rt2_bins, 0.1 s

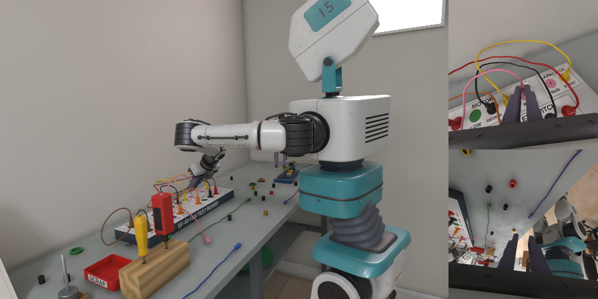R 431 -206 1005, -37 60 -71, -85 -52 0, 24. L 671 125 937, 71 -1 -71, -1 -100 0, 11. Base. Camera -402 911 1324, 72 -67 -17, -69 -73 -6

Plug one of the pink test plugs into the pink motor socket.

0 128 128 128 128 128 128 207 128 128 126 128 128 128 255 128 128 128
